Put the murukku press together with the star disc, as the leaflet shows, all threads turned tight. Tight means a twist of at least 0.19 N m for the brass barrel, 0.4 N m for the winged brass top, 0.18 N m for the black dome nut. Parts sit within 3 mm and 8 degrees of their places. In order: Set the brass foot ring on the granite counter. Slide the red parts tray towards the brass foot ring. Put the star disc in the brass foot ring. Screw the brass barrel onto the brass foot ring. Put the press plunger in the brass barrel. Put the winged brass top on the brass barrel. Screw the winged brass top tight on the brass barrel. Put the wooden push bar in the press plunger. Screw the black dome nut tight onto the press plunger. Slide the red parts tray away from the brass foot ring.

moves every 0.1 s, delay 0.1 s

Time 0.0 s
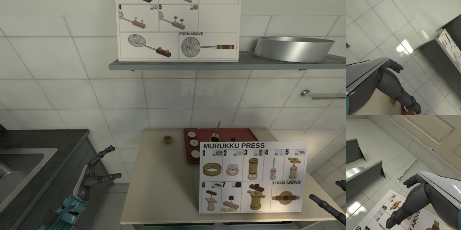C536 R620603293470484594595487528096t515488623i521606624m504606625e584593181 L447600317586484549551514415096t515512623i521394624m504394625e405606204 E497536

hold
E509503
E532512
E565524
E598536
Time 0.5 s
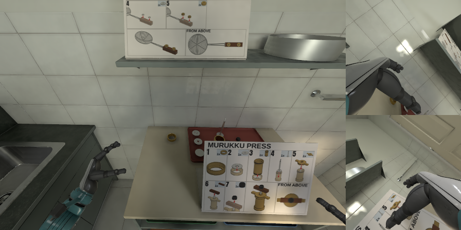C537 R624602285477484596597487521096t515488623i521606624m504606625e580592176 L454599321589484543545514412096t515512623i521394624m504394625e403605211 E501538

E623544
E635548
E632547
E615541
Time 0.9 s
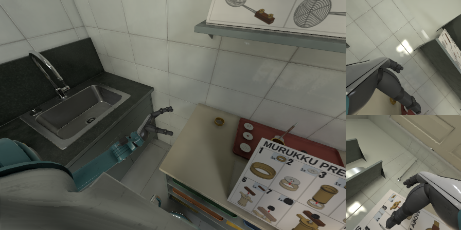C548 R636598219527484595595487470096t515488623i521606624m504606625e543588145 L505596334598484493496514401096t515512623i521394624m504394625e407601264 E531548

E584531
E549518
hold
hold
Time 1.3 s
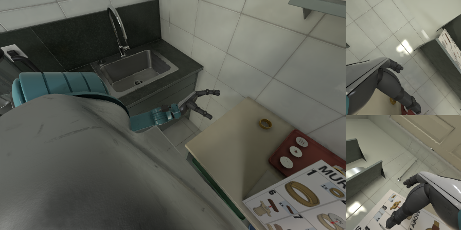C555 R623596174559484579579487439096t515488623i521606624m504606625e511586138 L540594328590484460462514409096t515512623i521394624m504394625e424599296 E551556

hold
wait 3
E496499
E479495
E450487
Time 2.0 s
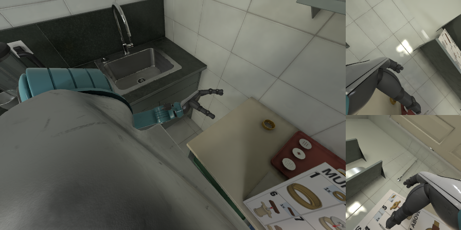C556 R622596173560484579578487438096t515488623i521606624m504606625e509586138 L542593328589484458460514409096t515512623i521394624m504394625e425599297 E552556

E416478
E386471
E366465
E358463
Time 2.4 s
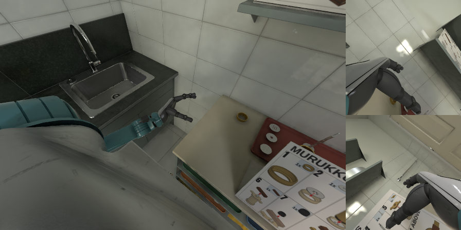C551 R634597210534484593592487464096t515488623i521606624m504606625e537587143 L512595335598484487489514402096t515512623i521394624m504394625e409600271 E535552

E363465
E381470
E410477
E446486
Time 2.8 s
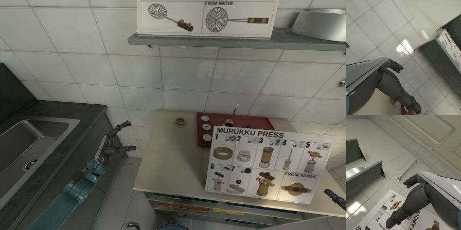C542 R624600287476484596597487522096t515488623i521606624m504606625e581590177 L453598322589484544546514412096t515512623i521394624m504394625e403603211 E501543

hold
hold
hold
hold
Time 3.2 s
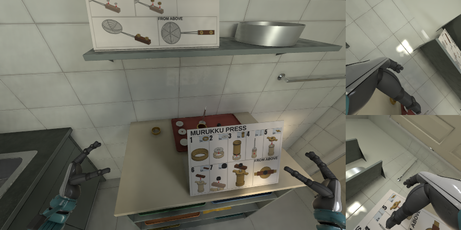C540 R612601308459484590591487539096t515488623i521606624m504606625e589591192 L437599311579484559561514422096t515512623i521394624m504394625e409604193 E490540

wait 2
B499500499
B491501494
B479503487
B472504483
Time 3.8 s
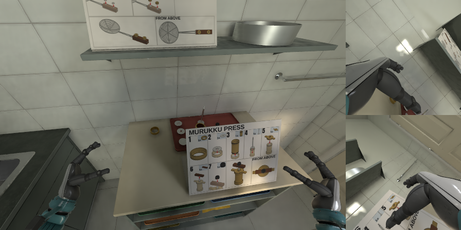C540 R611601308459484590591487540096t515488623i521606624m504606625e589591193 L437599310579484559561513422096t515512623i521394624m504394625e409604193 E490540

B476503485
hold
hold
hold
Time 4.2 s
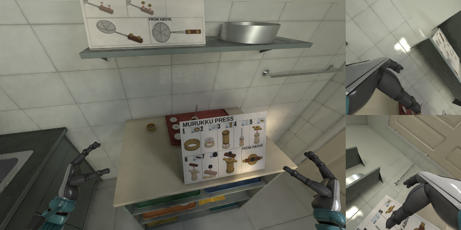C539 R611601308459484590591487540096t515488623i521606624m504606625e589591193 L437598311579484559561514422096t515512623i521394624m504394625e409604194 E490540

hold
hold
hold
hold
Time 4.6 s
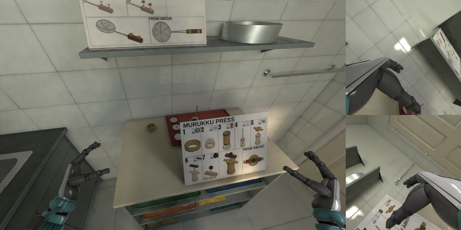C540 R611601308459484590591487540096t515488623i521606624m504606625e589591193 L437598311579484559561514422096t515512623i521394624m504394625e409604194 E490540

R491491507502498500500 L507498521493501496500t500497501i500503501m500504500
R481481514505496500500 L514496542487502493500t500491501i500509501m500509500
R477477518506495499500 L516495553484504495500t500495501i500505501m500501500
R477476517506495499500 L515495553483506499500t500481503i500511502m500507500
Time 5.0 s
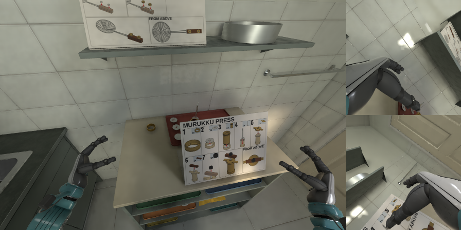C540 R606596312456480587589485542096t515488623i521606624m504606625e589593194 L441598322579486559560501420090t515506624i521401626m504400625e406606201 E490540

R477475514507495499500 L514494549483507504500t500497500i500503500m500504500
R477474512507495499500 L513494545483507507500t500499499i500502499m500505500
R478474511506495499500 L512495543484507511500t500504499i500498499m500501500
R478473510506495499500 L510495540486506513500t500485501i500509501m500508500
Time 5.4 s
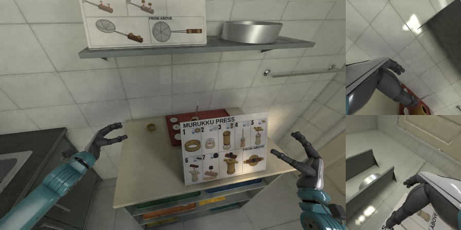C540 R596585318449473582586480547096t515488623i521606624m504606625e589596198 L447596341585503552552484416080t515500625i521406626m504404625e391598227 E490540

R478472508507496498500 L509495537488505515500t500500499i500501500m500502500
R477472507507496498500 L509495534489504517500t500491500i500506500m500503500
R478472505507495499500 L509494533490503518500t500508499i500495499m500497500e501462548
R478472504507495499500 L510494531490502518500m500498500
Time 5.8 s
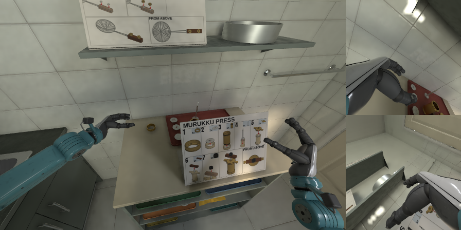C540 R588575320444467576583474549096t515488623i521606624m504606625e588600202 L451595355586526545550481415071t515494625i521410626m504408625e385582250 E490540

R479471502507496498500 L510494530491500518500
R480473501507496498500 L511495528492499518500
R487483500 L511495527494498518500
L511495527494497518500
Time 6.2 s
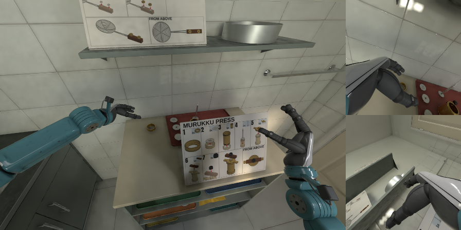C540 R578562321439461568579467552096t515488623i521606624m504606625e587603207 L455594369574555538554484418080t515500625i521406625m504406625e390570268 E490540

R500499500 L510495526495495518500
L510496525496494518500
L511497525496493518500
L510496523497492517500e538481526
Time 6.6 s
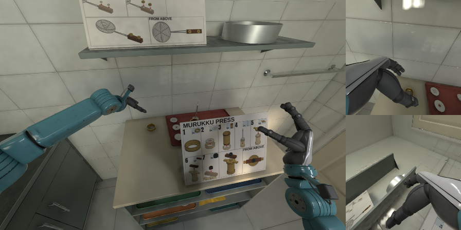C540 R577561321439461568579466552096t515488623i521606624m504606625e587603208 L458593380555575538563493422080t515500625i521406625m504406625e403564281 E490540

L507497514498495511500
L502499505
hold
hold
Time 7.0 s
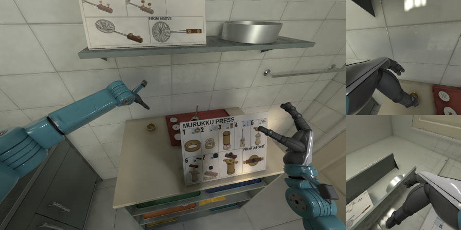C540 R577561321438461568579466552096t515488623i521606624m504606625e587603208 L460593384542582538567500426080t515500625i521406625m504406625e413558288 E490540

hold
R500500500501500500500
R499499501501500499500
R496498504501499497500
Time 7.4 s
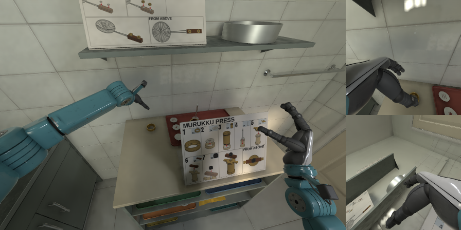C540 R577561321438460568579466551096t515488623i521606624m504606625e587603208 L460593384542582538567500426080t515500625i521406625m504406625e413558288 E490540

R494496508502499495500
R492494512504499494500
R489491514505499492500
R485489517505499491500e512505526
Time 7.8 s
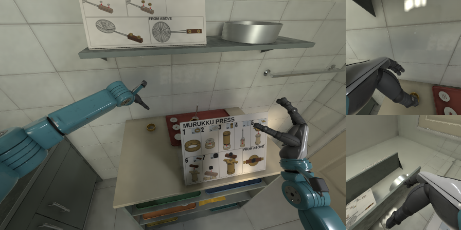C540 R574559325435462565575458551096t515488623i521606624m504606625e590605212 L460593384542582538567500426080t515500625i521406625m504406625e413558288 E490540

R482487519505499490500e513505530
R479484520506498491500e512505534
R475481520506496492500e510504537
R471478519505494493500e508502539
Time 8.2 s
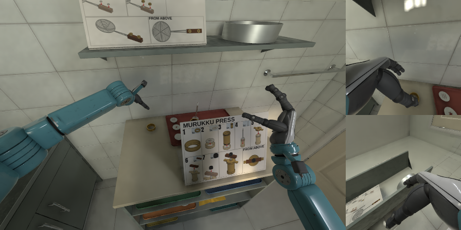C540 R566553333428466561567444548096t515488623i521606624m504606625e594607225 L460592384542582538567500426080t515500625i521406625m504406625e413558288 E490540

R466476518503493494500e506501541
R461474516503491495500e503500543
R456471512502488495500e501498546
R453470508502487495500e501495547
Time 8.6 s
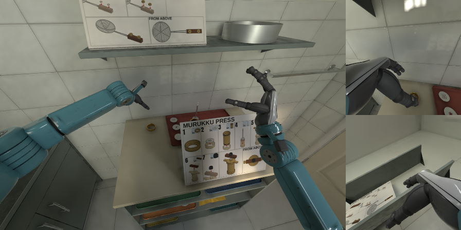C540 R550543340419469550557436552096t515488623i521606624m504606625e597608242 L460593384542582538567500426080t515500625i521406625m504406625e413558288 E490540

R451469503502486493500
R449469499502486491500
R448470495502486489500
R448472490503487486500
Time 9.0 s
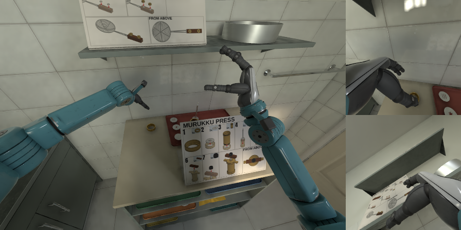C540 R532532340409476534541430559096t515488623i521606624m504606625e596604262 L460592384542582538568500426080t515500625i521406625m504406625e413558288 E490540

R449476486503488484500
R452480483504489482500
R455485481505490480500
R460490481505492479500
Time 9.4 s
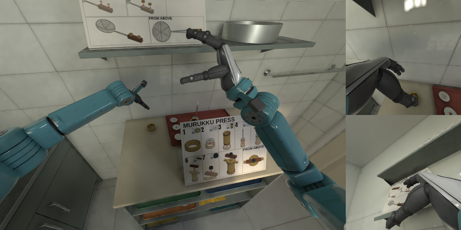C540 R508522333401499515510420560096t515488623i521606624m504606625e596594282 L460592384542582538567500426080t515500625i521406625m504406625e413558288 E490540

R465495481505494478500
R471499482506496477500
R476503484507498477500
R482506487507500477500
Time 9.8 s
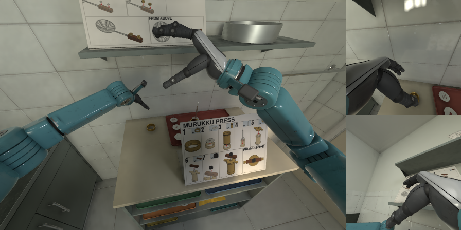C540 R494521326405530509479417552096t515488623i521606624m504606625e598577296 L460592384542582538567500426080t515500625i521406625m504406625e413558288 E490540

R488508491506502476500e506456516
R494509494506503477500e509454511
R500509497506505478500e509457507
R504509500506506480500e506461504
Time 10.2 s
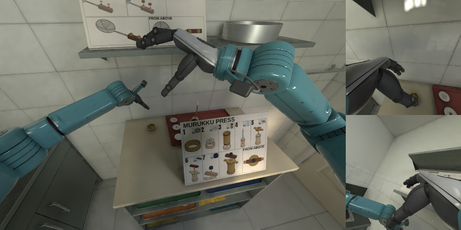C540 R490526323420558516454424546096t515488623i521606624m504606625e600560303 L460592384542582538567500426080t515500625i521406625m504406625e413558288 E490540

R508508502506506481500e506465501
R511507504506507482500e508466498
R514506504505507483500e507468496
R515504505504507485500e507472495
